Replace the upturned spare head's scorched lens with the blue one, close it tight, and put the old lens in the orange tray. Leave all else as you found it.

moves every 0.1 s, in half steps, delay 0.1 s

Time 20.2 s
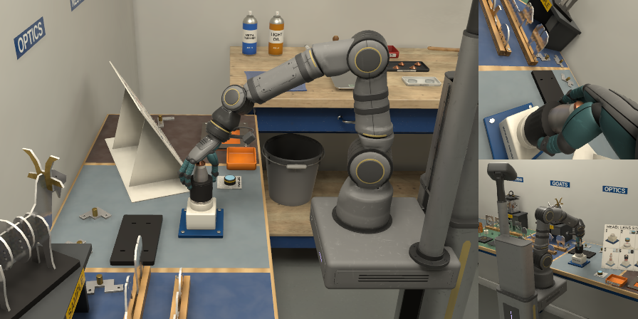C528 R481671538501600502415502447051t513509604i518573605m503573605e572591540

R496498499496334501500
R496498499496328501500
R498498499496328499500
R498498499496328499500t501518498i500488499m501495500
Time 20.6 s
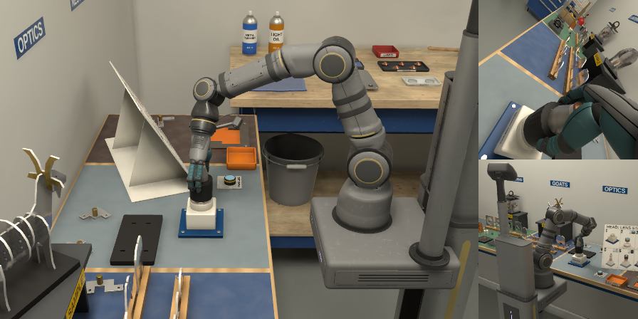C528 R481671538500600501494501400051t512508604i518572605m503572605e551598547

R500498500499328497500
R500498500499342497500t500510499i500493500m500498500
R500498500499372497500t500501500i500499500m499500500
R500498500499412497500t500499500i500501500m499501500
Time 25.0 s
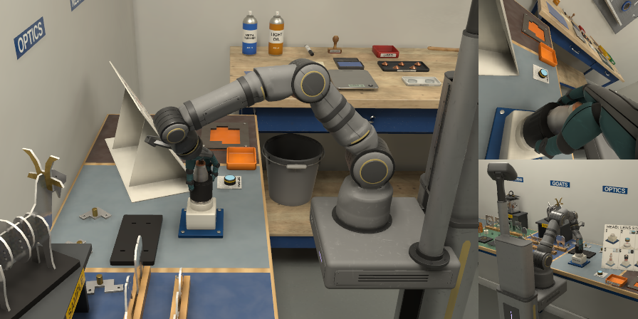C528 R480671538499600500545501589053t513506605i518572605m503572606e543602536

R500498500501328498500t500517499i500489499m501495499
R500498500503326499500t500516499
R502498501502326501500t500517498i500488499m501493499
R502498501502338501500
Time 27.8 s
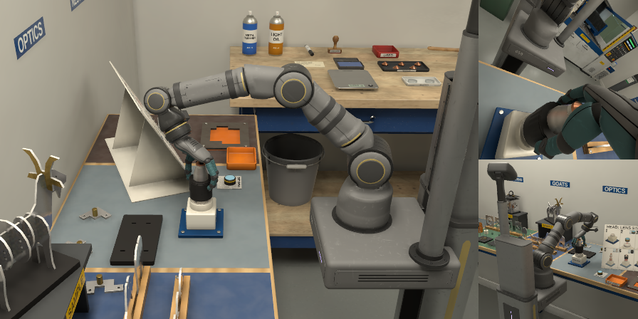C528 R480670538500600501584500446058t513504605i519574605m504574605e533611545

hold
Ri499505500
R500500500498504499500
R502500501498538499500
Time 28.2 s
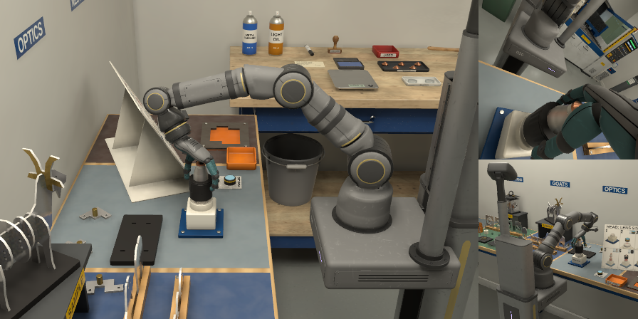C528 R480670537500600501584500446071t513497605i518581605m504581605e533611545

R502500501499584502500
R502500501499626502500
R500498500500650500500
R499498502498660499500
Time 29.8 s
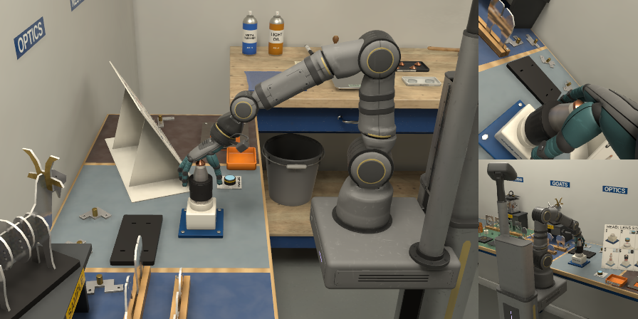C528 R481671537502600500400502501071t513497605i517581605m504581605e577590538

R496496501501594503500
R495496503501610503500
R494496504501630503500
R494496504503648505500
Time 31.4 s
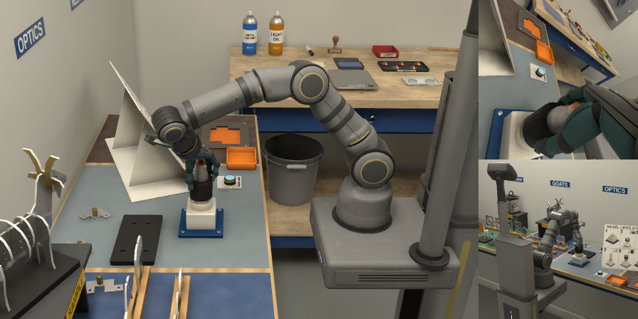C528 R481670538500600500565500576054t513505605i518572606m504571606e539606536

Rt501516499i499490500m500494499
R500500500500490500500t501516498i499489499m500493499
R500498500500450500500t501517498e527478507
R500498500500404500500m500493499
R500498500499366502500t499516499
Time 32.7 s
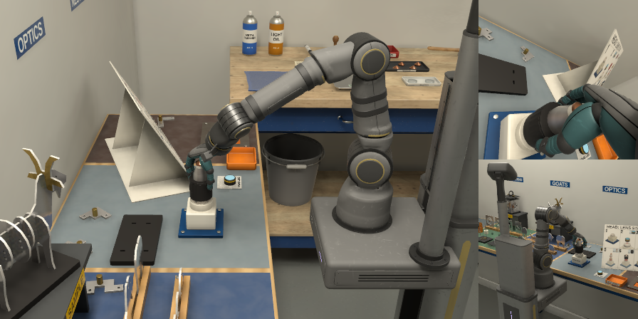C528 R481670537501600500418501557051t513507605i517572605m503571605e575590537

R499498502499400502500
R499498502499408502500
R499498502499412502500
R499500502499410502500
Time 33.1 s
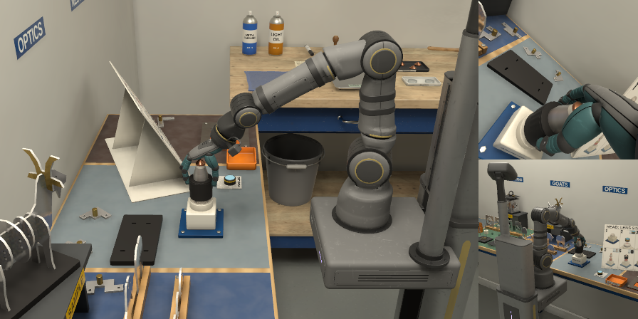C528 R481670537501600500400501508051t513508605i517572605m503572605e578590538

R497500501497400501500
R497498501497388501500
R497498501496374501500t499514498i500486499m501491499
R496498499496360501500
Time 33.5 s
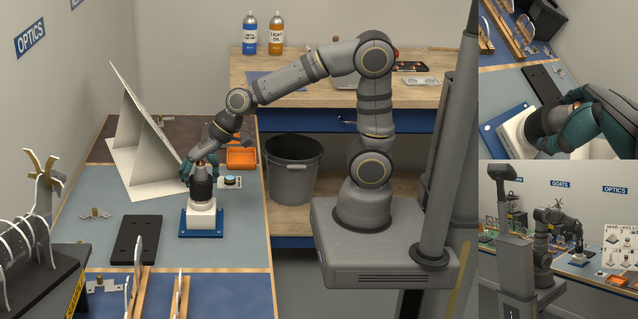C528 R481670538501600502410502457051t513508605i517573605m503572605e572591540

R496498499496354501500
R497498501496354501500
R499498502496364501500
R499498502498374499500i499490499m500493499
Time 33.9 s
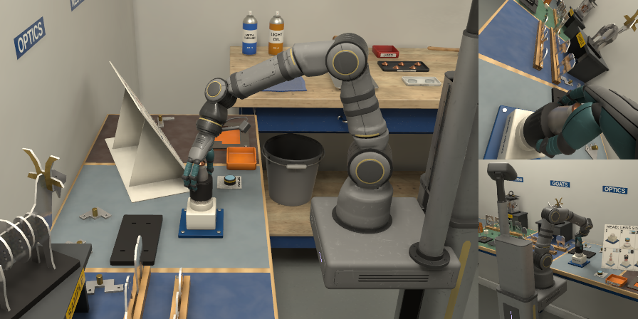C528 R481670537500600501462501408051t513506604i518571605m504570605e556595544

R499498502498388499500
R499498502498398499500t501517499
R499498502498408499500
R499498502500414500500
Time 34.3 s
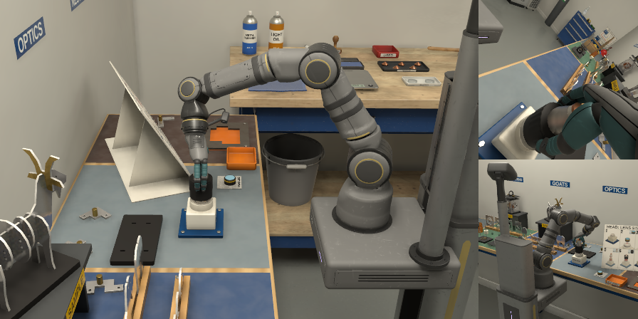C528 R481670537500600500514500401052t513506605i518571605m503570605e547600547

R499498502500418500500
R500498500500420500500
R500498500501422498500
R498498499501426498500
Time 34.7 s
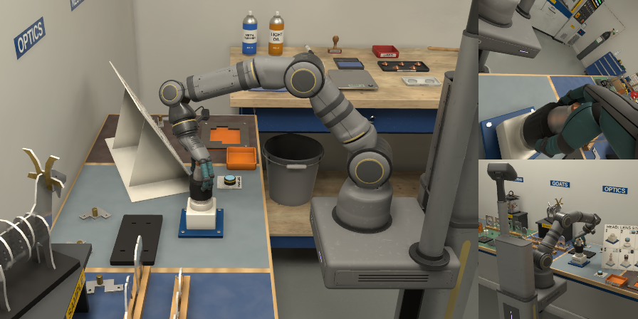C528 R481670538499600500560500420051t513506605i517571605m503570605e538608547

R498496499501440498500
R500494500500456500500
R499492502500472500500
hold
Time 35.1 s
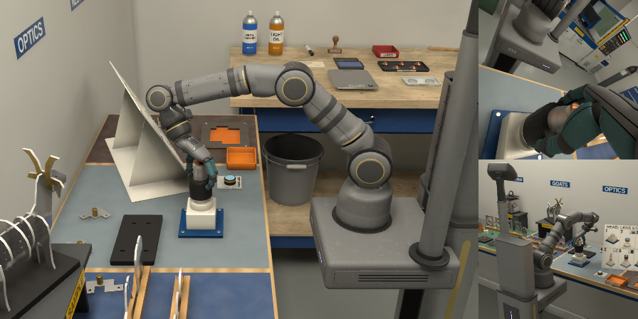C528 R480669537500600500582500442051t513506605i517571605m503570605e534611545

hold
hold
hold
R502484501499502502500
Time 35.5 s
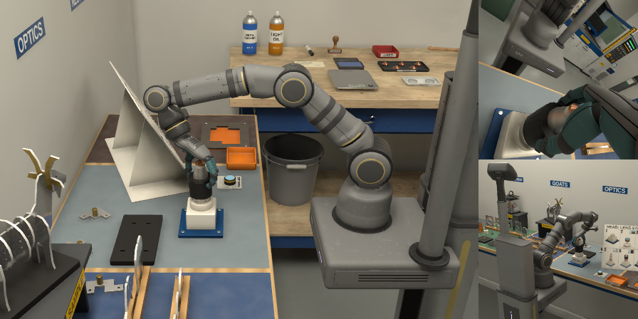C528 R480669537500600500584500446051t513506605i517571605m503570605e534611545

R502466501497506501500
R502436501497524501500
R502412501497546501500
R501402503500572500500
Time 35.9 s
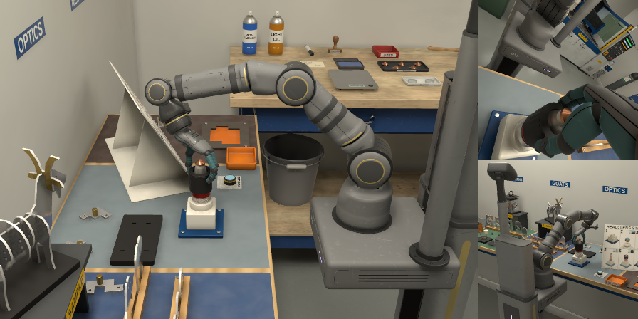C528 R480664537499600499581500441051t513506605i517571605m503570605e535610545

R503402503500588500500
R506404508500586500500
R514404515498576499500
R538410539498568499500
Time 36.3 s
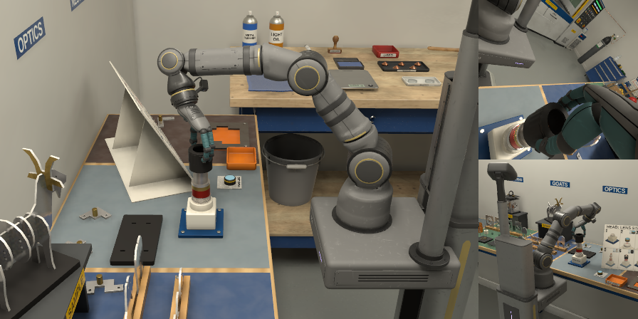C528 R481649538499600500550501413051t513506605i517571605m503570605e542604547

R561422566498566499500
R583450589500570500500
R592484599500576500500
R590532594500582500500
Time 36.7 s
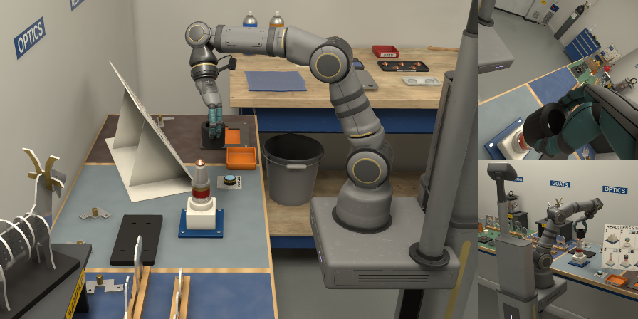C528 R492638549498600500511500401051t513506605i517571605m503570605e559595547

R579574582500586500500t499517498
R562610564500588500500
R544634548501588498500
R531648533501588498500
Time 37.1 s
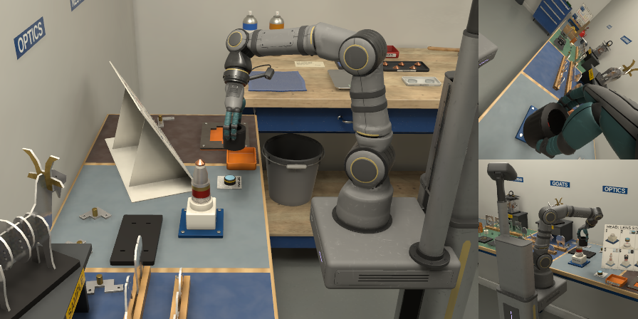C528 R502651560498600500466500406051t512506604i517571605m503570605e573591544

R522654522501584498500
R515656513500578500500
R510654509500568500500
R506636506500552500500
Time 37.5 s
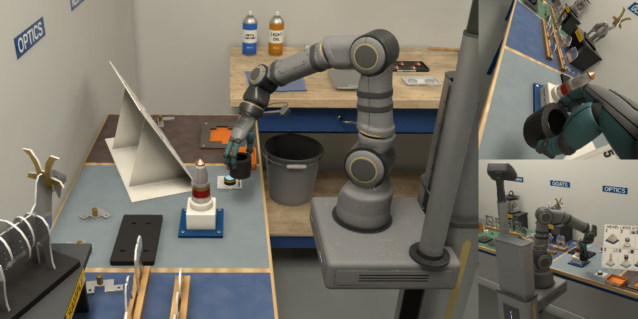C528 R505675563499600500431499428051t512506604i517571605m503570605e576590543

R505612504503534499500t502517499m501493499
R503584503503518499500
R502558501
R500534500
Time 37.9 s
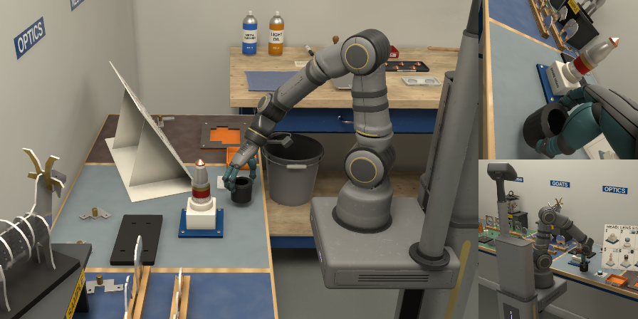C528 R506690563499600501421500439052t513506605i518571605m504570605e571591546

R500516500500502500500
hold
hold
hold
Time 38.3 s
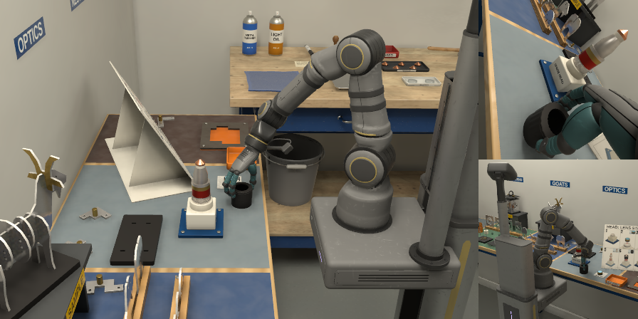C528 R506692563499600501420500440052t513506605i517571605m504571605e570591546

Rt501513499i499492500m500495499
Rt500504500i500497500m500498500
Rt500499500i500501500m500501500
Rt500499500i500501500m500501500
Rt500499500i500502500m500502500
Rt500498500i500503500m500503500
Rt500495500i500506500m500507500
Rt500495500m500506500
R497500501t500497500
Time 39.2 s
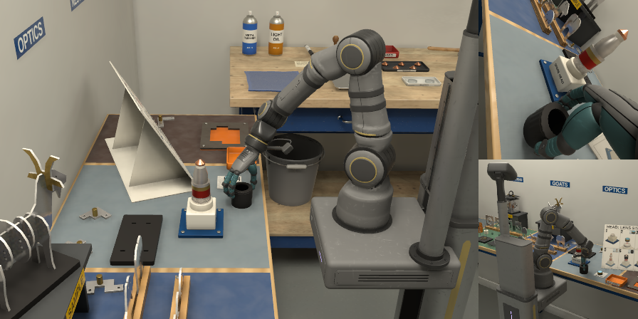C528 R506692563499600501420500440060t513502605i518575605m504575605e570591546

hold
R497496501
R498474499
R498442499497506497500
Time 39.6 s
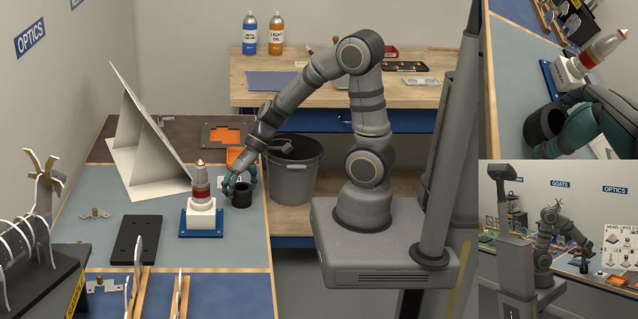C528 R506691563499600501420500440066t513499605i518578605m504579605e570591546

R496400499488524492500
R494366500477544486500t500503500i500498500m500498500
R486344498464564482500t500504501i500497501m500499500
R476340497454576479500t500502500i500499500m500498500
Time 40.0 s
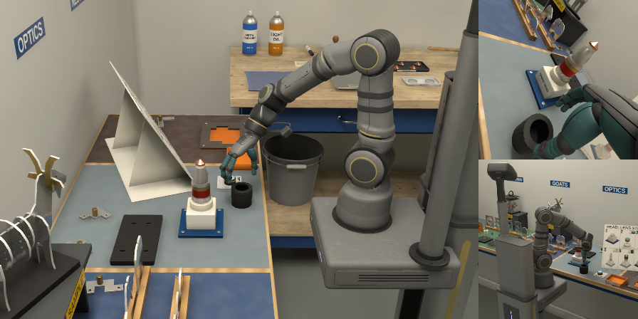C528 R505674562504600492411499454063t513501605i518577605m504578605e580590541

R457352489449582484500t500504500i500497500
R438374476447584487500t500510500i500493500m500497500
R414418460449582494500t500499500i500501500m500499500
R397462446452576499500m500501500
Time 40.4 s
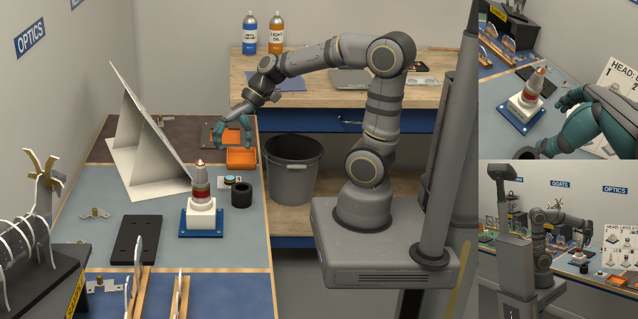C528 R497654559501594465400499495054t513507605i518572606m504576605e585590538

R407504443460562502500m500501500
R430530448470546503500
R461532464480528502500
R481524479
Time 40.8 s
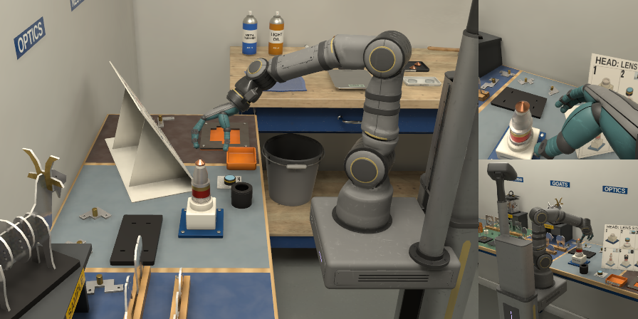C528 R485654551489586451402500522062t513502605i518576606m504577605e583590538

hold
hold
hold
hold
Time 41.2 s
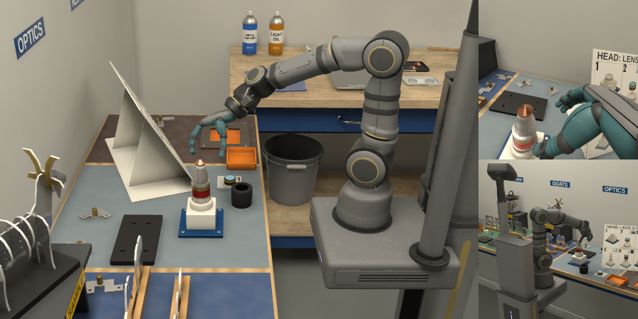C528 R484657550487585449403500526062t513502605i518577605m504577605e582590538

R497518491
R493536477500502500500
R489562461
R486578451
R486580451
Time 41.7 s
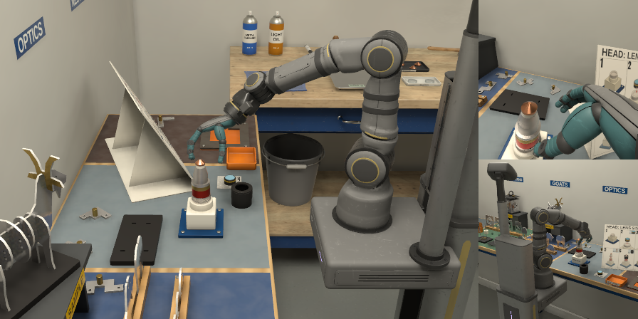C528 R483662546486585449404500526062t513502605i518577605m504577605e580590539

R489574457
R491558468
R495542477t500501500i500498500m500497500
R496526486t500506500i500492500m500492500
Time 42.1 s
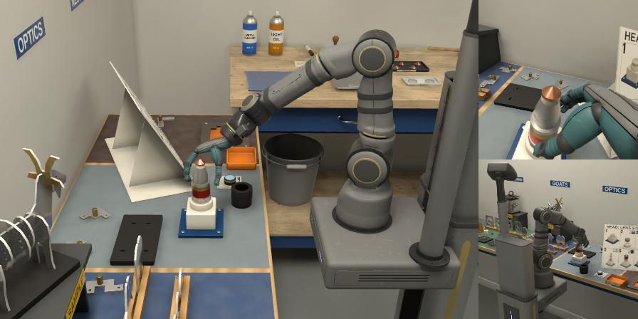C528 R481673540486585449404500527062t513502605i518577605m504576605e575590540

Rt500510500i500489500m500488500
Rt500510500i500489500m500488500
Rt500509500i500489500m500488500
Rt500510500i500489500m500495500
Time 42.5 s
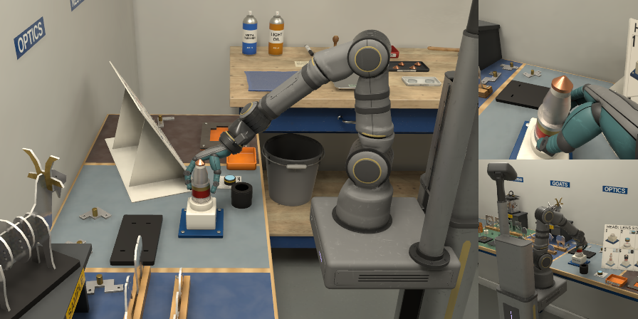C528 R481675538486585449404500527043t513510605i518566606m504566606e574590541

Rt500503499i500498499m500499499
R500500500t501514497i500493498m500496498
Rt502524494i499486496m500493497
Rt502527494i499483496m500491498
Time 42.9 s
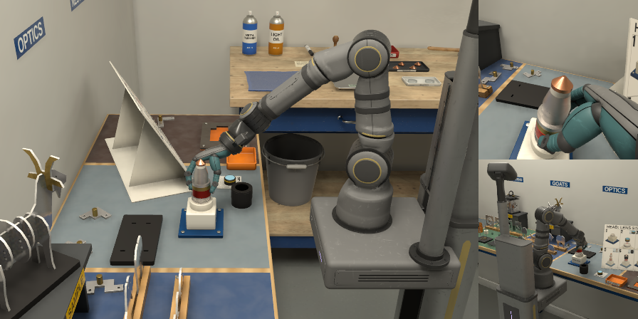C528 R481675538486585449404500527038t513513604i518563605m503563605e574590541

Rt502528493i499481495m500489497
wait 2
R500486500m501489497
R501472498500498500500
R502454488500496500500
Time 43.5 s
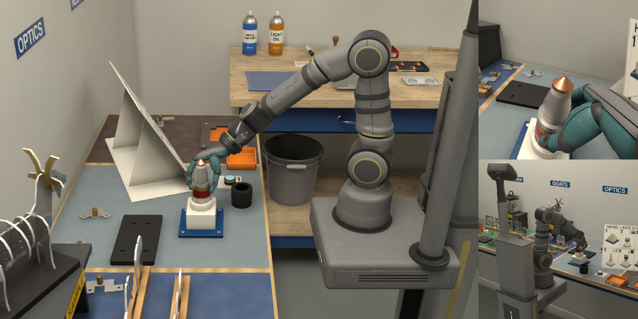C528 R481674538486585449404500526037t512513605i517563605m503562605e574590540

R506448475500492500500
R513450447500484500500
R521460423500478500500
R525476401500474500500
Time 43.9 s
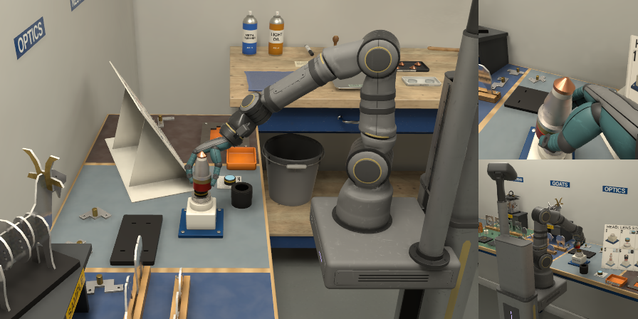C528 R482668533488585448402500522037t512513605i517563605m503562605e578590539

R528494391500470500500
R527520395500468500500
R523546407498466499500
R518576424498466499500
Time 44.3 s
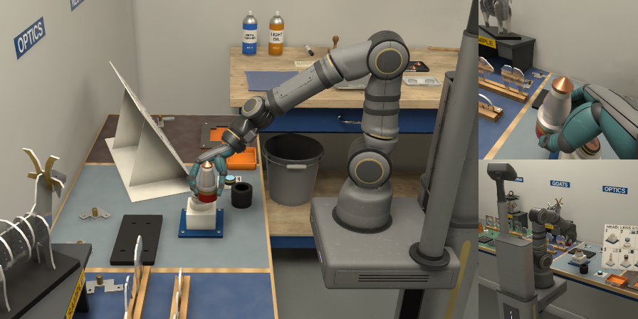C528 R486667517496585448400500507037t512513605i517563605m503562605e582590537

R512596443498466499500
R508608461500468500500
R504614474500472500500
R502606486500478500500
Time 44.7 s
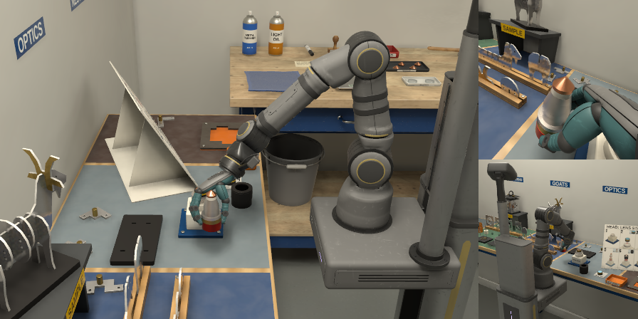C528 R488684508507585447401500487037t512513605i517563605m503562605e567591539

R500594494499484502500
R500572500
R499552502
R501530503500498500500
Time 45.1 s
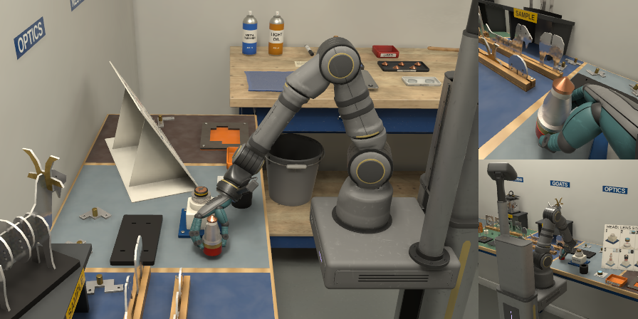C528 R488696507510585448402500480037t512513605i517563605m503562605e555596541

hold
hold
Rt504528492
R499500502
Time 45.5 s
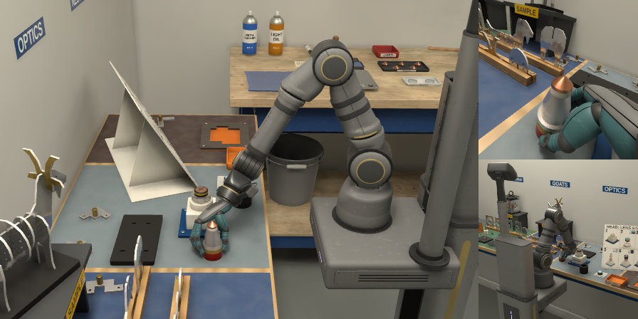C528 R488698507510585448402500480037t512513605i517563605m503562605e554596542

hold
R500502500t502521495i500486497m500492498
Rt500507499i500495499m500497499
Rt499500500i500501500m500501500
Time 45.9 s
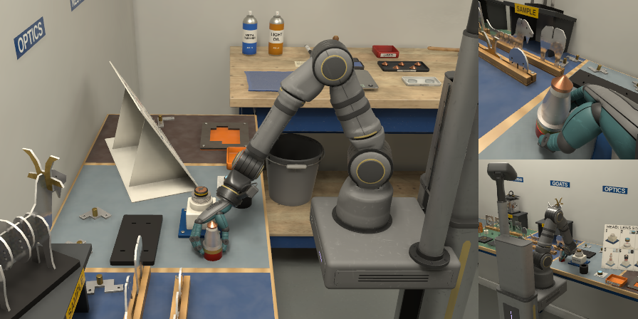C528 R488698507510585448402500480038t513512604i518563605m503562605e553596542

Rt500499500i500502500m500502500
Rt500499500i500502500m500502500
Rt500498500i500502500m500503500
Rt500495500i500505500m500507501
Rt500491500i500510500m500514501
Ri500510500m500517500
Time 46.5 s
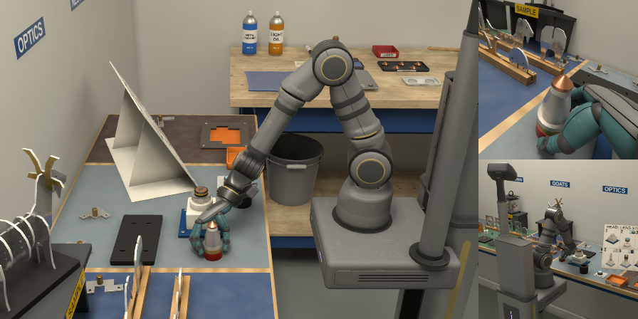C528 R489698507510585448402500480047t513508604i518568605m504566605e553596542

Rt500495500m499516500
Rt500499500m499511499
hold
R497496503m499503500
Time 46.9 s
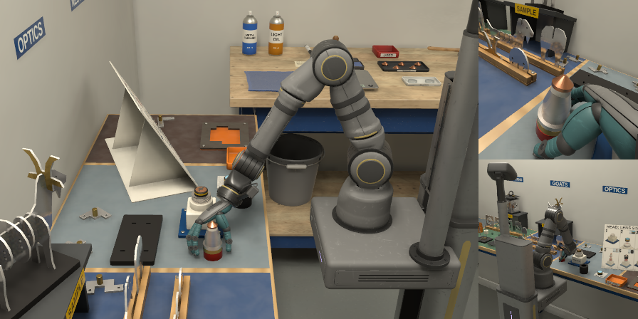C528 R489698507510585448402500480065t513502604i518576605m504582605e553596542

R495478515m499500500
R493452529m499498501
R487416553m500494501
R484386570504498501500m501494501
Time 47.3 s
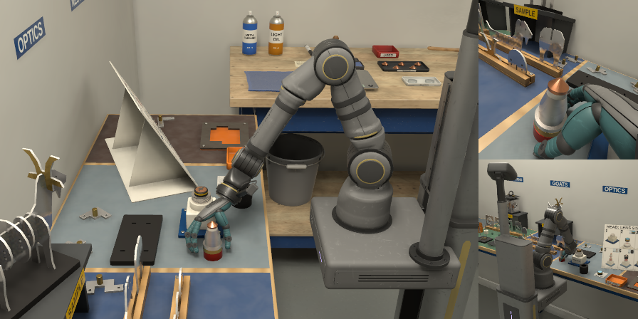C528 R488696508510585448402500480065t513502604i518576605m503583605e555596542

R480368582525484508500
R479366586550468514500t500503500i500497500
R475384591570454524500t500505500i500495500m500495500
R473408596579450529500t500505500i500495500
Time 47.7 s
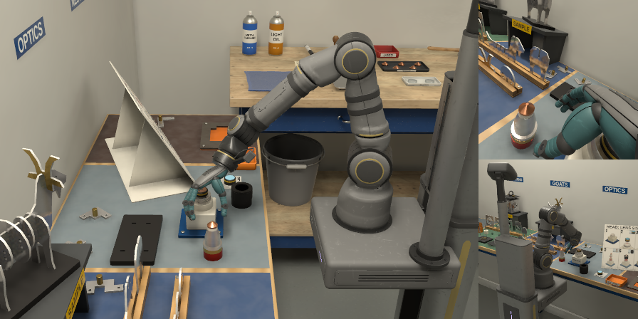C528 R485676521511591460404498471060t513503604i518575605m504577606e570591540

R473444590569456528500t500505500i500495500m500495500
R476474576553466523500t500504500m500495500
R484492550531478514500t500502500m500499500
R491500529516488509500t500511499i500493499m500496499
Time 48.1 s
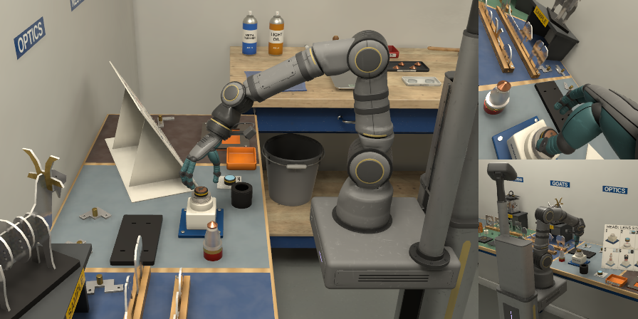C528 R482668534503600493413499452050t513508604i518570605m504572606e572591540

Rt500502500i500498500m500499500
Rt500511499i500493499m500495499
Rt500496500i500503500m500499500
hold
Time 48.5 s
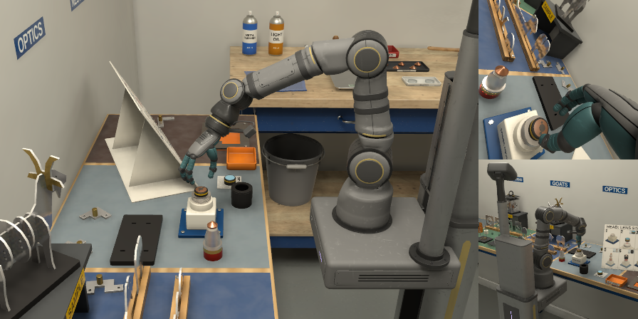C528 R481668537500600500415500447037t513516604i518564605m504568605e572591540

R498504499
R498522499
R498542499
R498552499
